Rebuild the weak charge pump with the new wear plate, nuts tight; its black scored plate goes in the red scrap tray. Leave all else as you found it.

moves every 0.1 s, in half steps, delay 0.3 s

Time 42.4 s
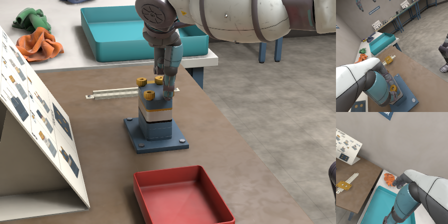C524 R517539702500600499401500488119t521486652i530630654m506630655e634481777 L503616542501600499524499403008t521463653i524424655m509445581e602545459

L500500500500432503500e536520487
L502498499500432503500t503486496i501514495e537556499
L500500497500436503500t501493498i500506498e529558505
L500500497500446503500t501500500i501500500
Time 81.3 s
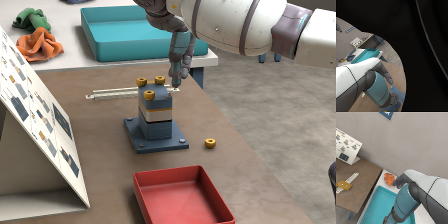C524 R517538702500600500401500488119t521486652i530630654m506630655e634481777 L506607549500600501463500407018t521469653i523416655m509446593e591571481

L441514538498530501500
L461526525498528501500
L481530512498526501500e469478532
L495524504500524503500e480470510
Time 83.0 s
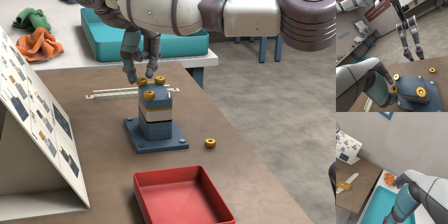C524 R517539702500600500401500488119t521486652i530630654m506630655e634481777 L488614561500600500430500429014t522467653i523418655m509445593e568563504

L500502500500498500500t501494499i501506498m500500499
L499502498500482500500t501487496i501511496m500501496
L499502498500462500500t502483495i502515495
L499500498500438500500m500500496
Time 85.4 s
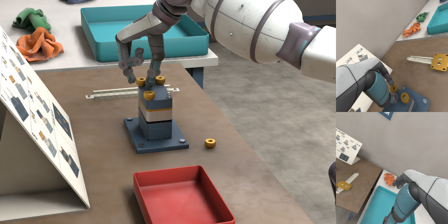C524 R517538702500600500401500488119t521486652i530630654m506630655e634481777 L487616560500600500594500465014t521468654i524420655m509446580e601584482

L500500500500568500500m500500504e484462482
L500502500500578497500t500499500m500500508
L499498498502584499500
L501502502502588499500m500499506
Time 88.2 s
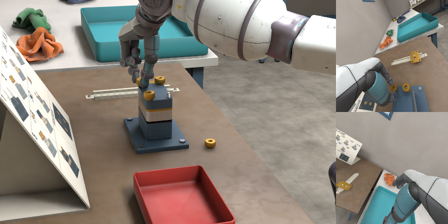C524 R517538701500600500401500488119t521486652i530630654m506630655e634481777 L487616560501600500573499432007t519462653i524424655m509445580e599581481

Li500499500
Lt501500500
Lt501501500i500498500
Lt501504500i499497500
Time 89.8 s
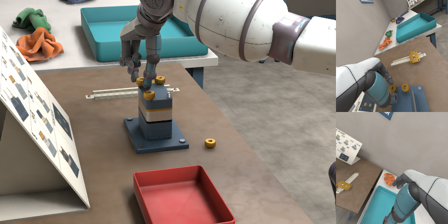C524 R517538702500600500401500488119t521486652i530630654m506630655e634481777 L488616560499600499547499412016t521467653i523416655m508446592e594576481

L498498504500608497500t500496500i500506500
L500498503500608497500t500495500
L500498503498594497500i500506500
L500498503498576497500t500501500i501506500e439460558
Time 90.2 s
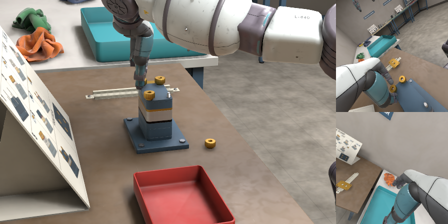C524 R517538702500600500401500488119t521486652i530630654m506630655e634481777 L488616561498600500479500402013t521466653i523419655m509446593e580571493

L501498502498546497500t500499499i500503499
Lt501492498i501508497m500500498
L500500497497490500500t501485496i502513495m500501496
L499498498497468500500t502483496i502516495
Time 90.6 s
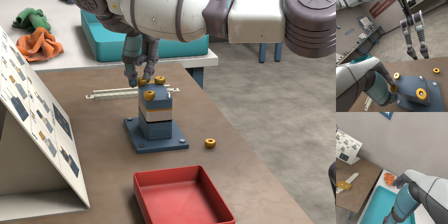C524 R517539702500600500401500488119t521486652i530630654m506630655e634481777 L488616561499600501431501427010t521465653i523424656m509446593e568564504

L500498497500442500500m500500496
L499498496500422500500m500500496
L501498494501410502500m500500496
L502498496501406502500t504485496i503515495m500500496e576530428
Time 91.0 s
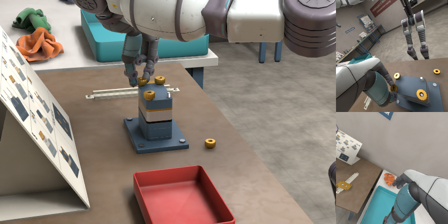C524 R517539702500600500401500488119t521486652i530630654m506630655e634481777 L488616561500600499442500419007t520463653i524425655m509446589e569565503

L502498496502406503500
L502498496502408503500m500500496
L503500498502408503500
L504500499502410503500t505485496m500500497
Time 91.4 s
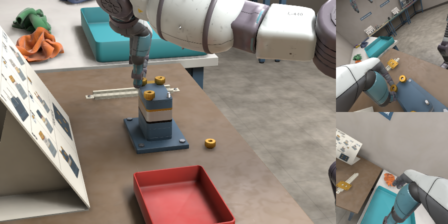C524 R517538702500600499401500488119t521486652i530630654m506630655e634481778 L487616561500600499509499400007t519463653i524425655m509446584e585572487

L504500499502412503500m500499498e557544486
L506498501501412502500i501514495
L506498501501420502500t502493498i500507498
L504498502500434503500t500501500i501500500m500501501
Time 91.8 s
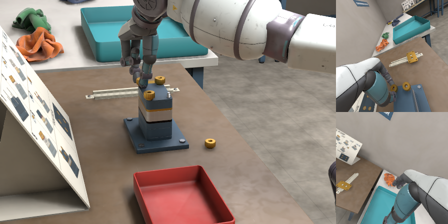C524 R517538702500600499401500488119t521486652i530630654m506630655e634481778 L487616560501600499561499420007t519463653i525425655m509446580e594575481

L504498505500458503500i501500500
L501498504500480503500i501500500
L501500502t501500500i500500499
Lt501501500i500499500
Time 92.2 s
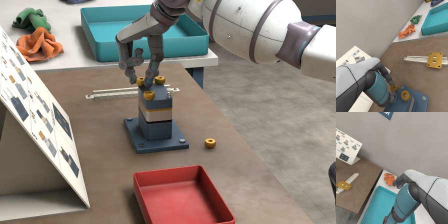C524 R517538702500600500401500488119t521486652i530630654m506630655e634481777 L488616560500600500593500463010t518465653i524423655m509446580e601584482

Lt501504500i499496500
Lt501504500i499496500
Lt501502500m500500502
L498500501500506500500t501499500i499498500m500500507
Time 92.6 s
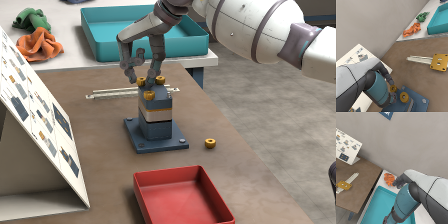C524 R517538702500600500401500488119t521486652i530630654m506630655e634481777 L488616560500600500594500465012t519466653i524421655m509446580e602584482

L498500501500528500500m500500508
L500500500499552498500t501499500m500500508
L499500498499572498500i500499500m500499505e479460483
L497500500502582499500m500500503
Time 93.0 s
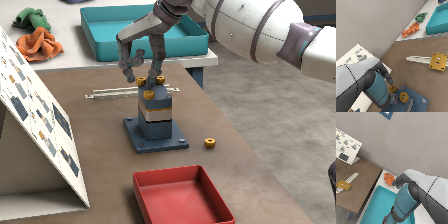C524 R517538702500600500401500488119t521486652i530630654m506630655e634481777 L488616560500600500591500458015t520468653i523418655m509446587e601584482

L497498500502586499500m499499502
L498500501502588499500
L498498501502592499500t501500500
L500498503500600497500
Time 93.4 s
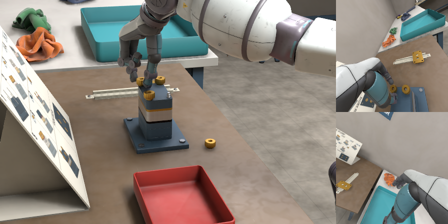C524 R517538702500600500401500488119t521486652i530630654m506630655e634481777 L488616560500600499556499417015t521467653i523417655m509446592e596577481

L500498503500606497500t501498500i500502500
L499500506500608497500t500496500i500505500
L501500504499602496500i500505500
L501498504498588497500t500497500i500505500
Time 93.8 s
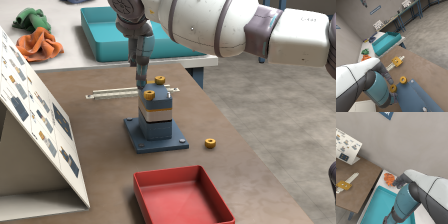C524 R517538702500600500401500488119t521486652i530630654m506630655e634481777 L488616560498600500489500401015t521467653i523417655m508445593e582572490

L501496502496566498500t500502500i501505500
L500498500496536498500t500502500i501505500e471476528
L500500500499506498500t500498499i500502499
L500500497499480498500t501491498i501508497m500500498
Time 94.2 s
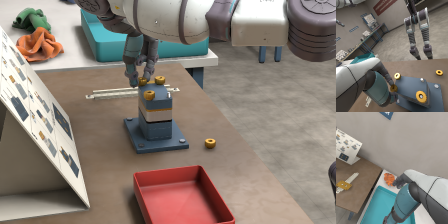C524 R517539702500600500401500488119t521486652i530630654m506630655e634481777 L488616561499600501437501422010t522465653i523422655m508445593e571567501

L499500496499456498500t501485497i502513496m501501496
L499500496500432500500t502483496i503515495m501500496
L500500497500416500500m500500496
L502500496501410502500i502516495m500500496e573530431
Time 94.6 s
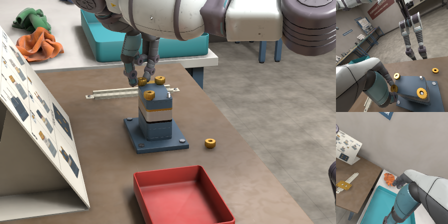C524 R517539702500600500401500488119t521486652i530630654m506630655e634481777 L488616561500600500441500419008t521464653i524424655m508445591e570566502

L501500494501408502500m500500496
L502500496501406502500t506485496i502515495m500500496
L502500496502406503500
L503500498502410503500m500500496
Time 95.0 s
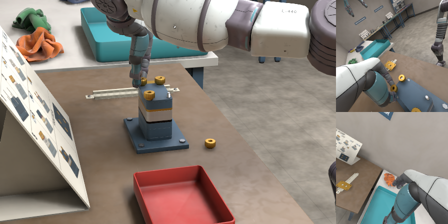C524 R517538702500600499401500488119t521486652i530630654m506630655e634481778 L487616561501600499499499400007t519463653i524425655m509445585e583571490

L504500499502412503500e560536473
L504500499501412502500e552550492
L506500501500414503500t504489498i501511497m500499499
L504500502500426503500t501496499i500504499m500499500
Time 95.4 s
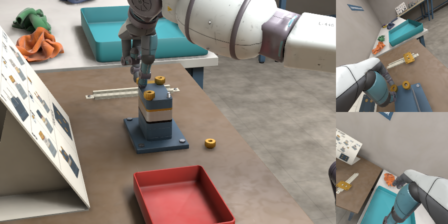C524 R517539702500600499401500488119t521486652i530630654m506630655e634481778 L487616560501600499553499415007t519463653i524425655m509445581e593575482

L504500502500442503500t500501500i501500500m500500501
L502500503500466503500i501500500
Lt501501500i500499500
hold
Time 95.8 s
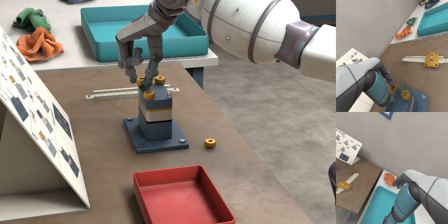C524 R517538702500600500401500488119t521486652i530630654m506630655e634481777 L487616559501600500590499456009t518464653i524424655m509444580e601583481

Lt501502500i499497500
Lt502503500
Lt502503500
Lt501501500i500498500m500501502
L500500500500514500500i500497499m500501506
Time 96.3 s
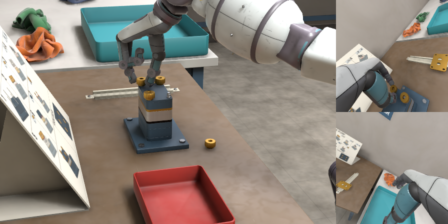C524 R517538702500600500401500488119t521486652i530630654m506630655e634481777 L488616560500600500594500465012t518466653i524422655m509445581e602585483

L500500500500538500500t501499501i500497500m500500505
L499500498500562500500i499498500m500499505
L497500500500578500500t501499500m500498504e473454485
L498500501502586499500m500500503
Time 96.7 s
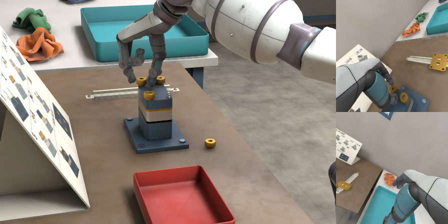C524 R517538702500600500401500488119t521486652i530630654m506630655e634481777 L488616560500600500592500462015t520468653i524419655m509446584e602585482

L497498500502590499500m500500503
L500502503500590497500
L498498501500596497500m500500502
L500498503500602497500m500501502
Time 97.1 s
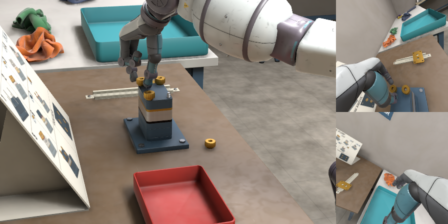C524 R517538702500600500401500488119t521486652i530630654m506630655e634481777 L488616560499600499556500417015t521467653i523417655m509445590e595576481

L500500503500608497500t500497500i500504500
L499500506500608497500t500496500
L499498506498596497500t500496500i500505500
L501496504498578497500t500501500i500505500
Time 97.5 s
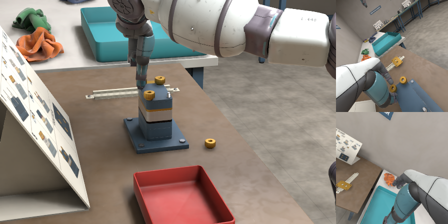C524 R517538702500600500401500488119t521486652i530630654m506630655e634481777 L488616560499600500490500401015t521467653i523417655m509446592e580571492

L501498502496550498500i500505500
Lt500499500i500501500
L500500497497492500500t501492499i501506498m500500499
L500500497499470498500t501487497i502511496m500501496e516506478
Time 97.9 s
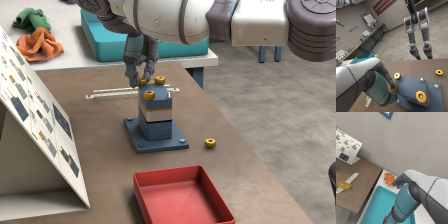C524 R517539702500600500401500488119t521486652i530630654m506630655e634481777 L488616561499600501437500422010t521465653i523422655m509446593e570566502

L500500497499444498500
L499498496500422500500t503487496i502512496m500500496
L499498496501410502500t503486496i502514496m500500496
L502498496501408502500t504485496i502515495m500500496e574532430
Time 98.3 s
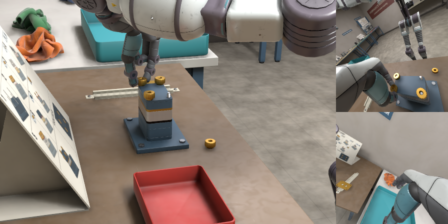C524 R517539702500600500401500488119t521486652i530630654m506630655e634481777 L488616561500600500441500419008t520464653i524424654m509447590e571566501

L502498496502408503500m500500496
L502498496502408503500m500500496
L503498498502408503500m500500496
L504498499502410503500
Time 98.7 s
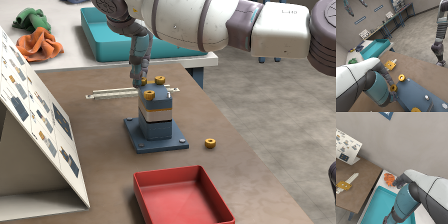C524 R517539702500600499401500488119t521486652i530630654m506630655e634481778 L487616561501600498499498400007t519463653i524424654m509447585e585572488

L504498499502412503500m500499497e559544485
L504498499502412503500
L506498501501418502500t502493498i501507498m500499500
L504498502500432503500t500501500i500501500m500501502
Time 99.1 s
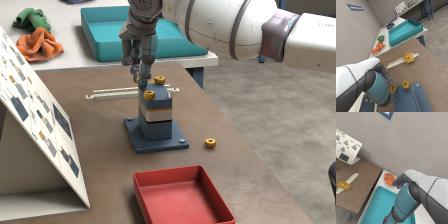C524 R517538702500600499401500488119t521486652i530630654m506630655e634481777 L487616560501600499559499419007t520463653i524424654m509446581e597578481

L502498503500454503500i500500499
Lt501501500i500500499
Li500500499
Lt501501500i500499500
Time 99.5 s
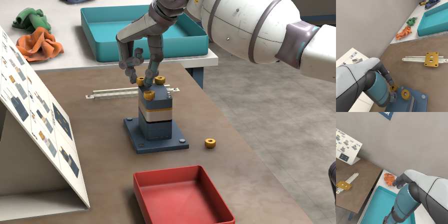C524 R517538702500600500401500488119t521486652i530630654m506630655e634481777 L488616559501600500590499456008t519463652i524423655m509446580e601583482

Lt501503500i500497501
L500500500500512500500
L500500500500536500500m500500501
L498500501500562500500t501500500i500498500m500500506
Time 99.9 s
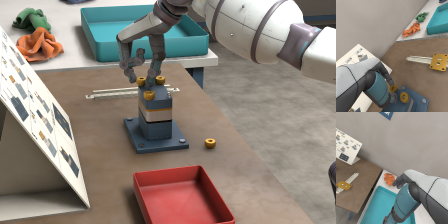C524 R517538702500600500401500488119t521486652i530630654m506630655e634481777 L488616560500600500594500465011t519466653i523421654m509447581e602585482

L498498501500580500500i499498500m500500508e473456485
L497500500502588499500i499498500m499499508
L496498498502590499500m500500503
L500500503500592497500m500500503
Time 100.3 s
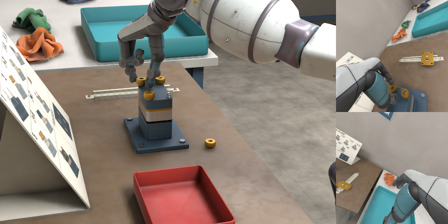C524 R517538702500600500401500488119t521486652i530630654m506630655e634481777 L488616560499600499578500438014t520468653i523418655m509447585e600582481

L500498503500598497500m500499502
L500498503500604497500t501500501i500501500m500499502
L499500506500608497500t501497501i501505500
L499498506500608497500t501496500
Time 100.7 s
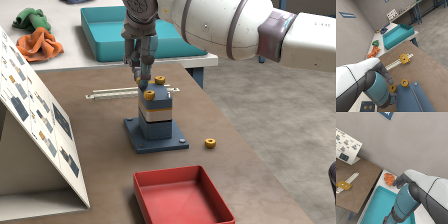C524 R517538702500600500401500488119t521486652i530630654m506630655e634481777 L488616560499600499516500401015t521467653i523417655m509446592e588574485

L501498504498594497500t500494500i500505500
L500498503498576497500t500498500i500505500
L501498502498548497500t499500500i501505500
Lt500495499i501505499
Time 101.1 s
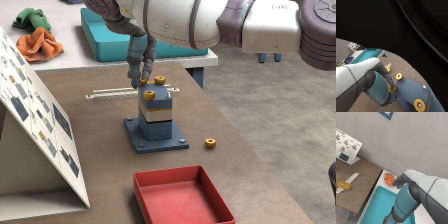C524 R517539702500600500401500488119t521486652i530630654m506630655e634481777 L488616561499600501446500416010t522465653i523422655m509446592e572567500

L500500497497488500500t501487497i502509497m500500497
L500500497497466500500t502482495i502515495m500501496e520506474
L500500497499442498500i502515495m500500496
L500498497500422500500t503482495i502516495m500500496
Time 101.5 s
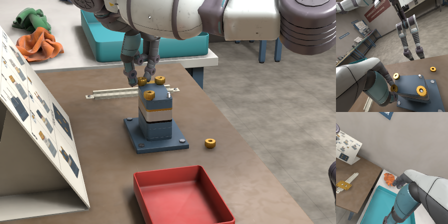C524 R517539702500600500401500488119t521486652i530630654m506630655e634481777 L488616561500600501432500426008t521464653i524424655m509446592e568565504

L502498496501410502500t504483495m500500496
L502498496501406502500m500500496
L502498496501406502500e577526433
L503498498502408503500t506483496m500500496
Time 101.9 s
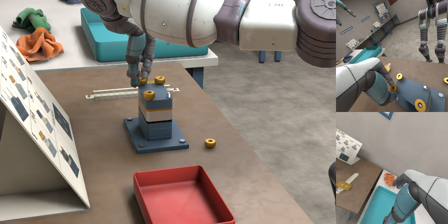C524 R517539702500600500401500488119t521486652i530630654m506630655e634481778 L487616561500600499468499405007t519462653i524424655m509446587e574568498

L503498498502410503500
L504498499502410503500m500500496
L506500501502410503500e556542484
L504498502502412503500t506484496m500499498e546554504
